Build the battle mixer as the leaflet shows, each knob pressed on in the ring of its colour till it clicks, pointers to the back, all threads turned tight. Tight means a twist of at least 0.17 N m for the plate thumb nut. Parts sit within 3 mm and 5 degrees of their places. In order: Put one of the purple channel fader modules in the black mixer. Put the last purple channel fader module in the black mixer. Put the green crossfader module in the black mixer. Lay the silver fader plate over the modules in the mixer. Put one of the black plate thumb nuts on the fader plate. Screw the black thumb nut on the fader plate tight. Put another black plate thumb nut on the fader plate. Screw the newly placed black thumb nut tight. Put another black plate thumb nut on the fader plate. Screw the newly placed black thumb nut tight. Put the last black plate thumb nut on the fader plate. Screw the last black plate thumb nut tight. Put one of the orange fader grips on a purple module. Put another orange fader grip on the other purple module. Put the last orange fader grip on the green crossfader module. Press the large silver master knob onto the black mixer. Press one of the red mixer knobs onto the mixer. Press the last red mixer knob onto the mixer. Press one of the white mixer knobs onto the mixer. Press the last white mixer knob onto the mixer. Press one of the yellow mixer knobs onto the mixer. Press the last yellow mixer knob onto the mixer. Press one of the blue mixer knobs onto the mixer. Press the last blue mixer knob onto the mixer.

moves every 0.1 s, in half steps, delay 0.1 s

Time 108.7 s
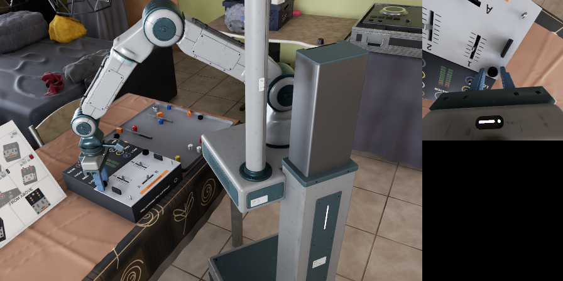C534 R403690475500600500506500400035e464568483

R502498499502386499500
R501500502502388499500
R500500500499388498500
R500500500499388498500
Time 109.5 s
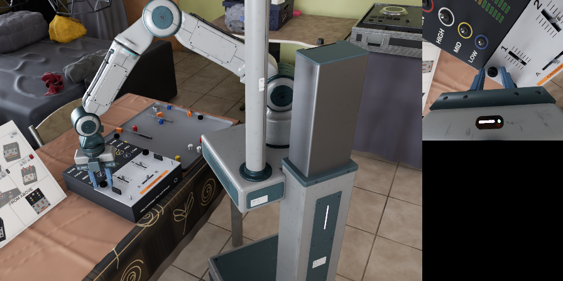C534 R403689475500600500598500522035e462570501

R500500500500386500500
R500500500500386500500
R501500502500388500500
R500500500500388500500
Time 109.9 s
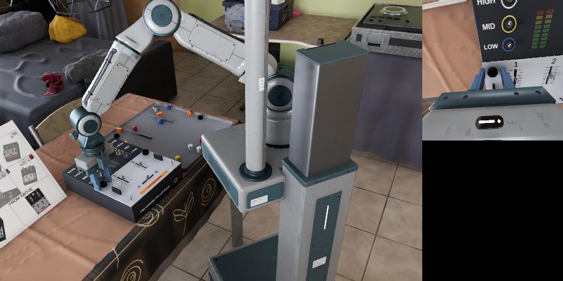C534 R403689475500600500547500588035e460573510

R502500499502386499500
R502500499500394500500
R500500500499434498500
hold
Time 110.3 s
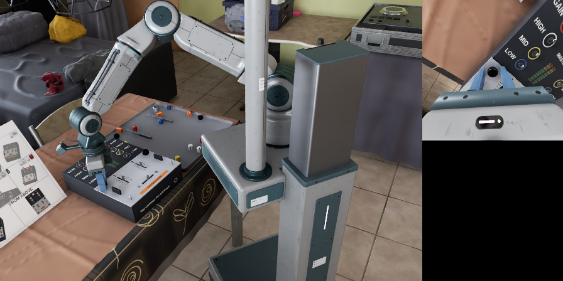C534 R403689475500600500470500595035e459577518

R499500498500498500500
R502500499
R503500501500500500465
hold
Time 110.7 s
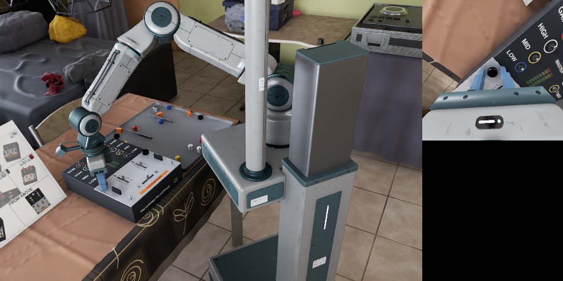C534 R403689475500600500466500594035e459578519

hold
hold
R500498500500508500500
R500498500500548500500
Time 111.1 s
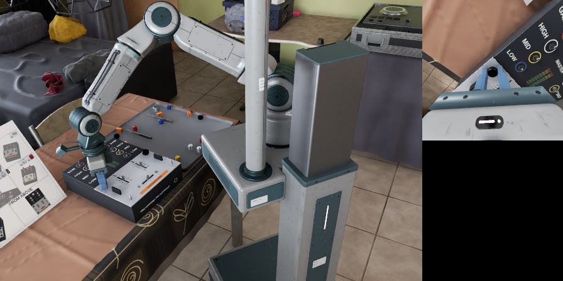C534 R403689475500600500466500594022e459578519

R500498500501592502500
R500498500501610502500
R500498500501614502500
R498498501501614502500e508476455
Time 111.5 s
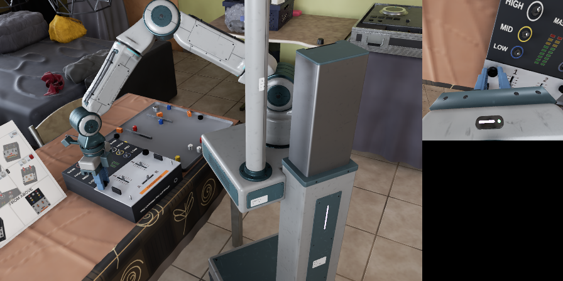C534 R403690475500600500532500595022e460575514

R499498503501614502500
R499498503501614502500
R499498503500614500500
R501498502500614500500
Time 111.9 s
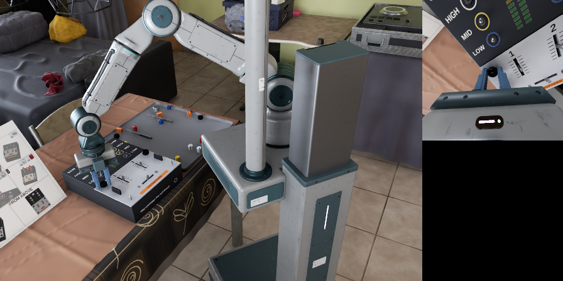C534 R403690475500600500593500536022e461571505

R501498502501614502500
R501498502501614502500
R501498502500614500500e508490450
R501498502500612500500
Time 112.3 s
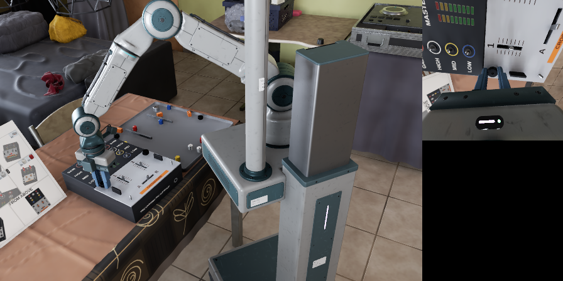C534 R403690475500600499582500443022e463568493

R501498502500612500500
R501498502500614500500
R501498502500614500500
R501498502500614500500
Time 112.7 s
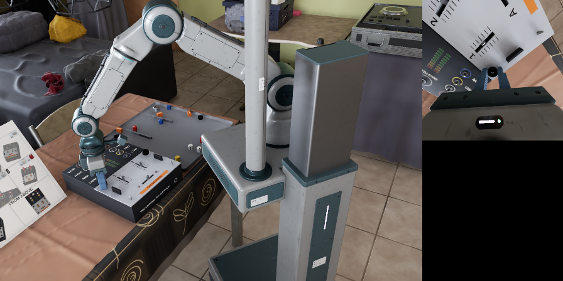C534 R403690475500600500521500402022e464568486

R501498502500614500500
R501498502500614500500
R501498502500614500500
R501498502500612500500
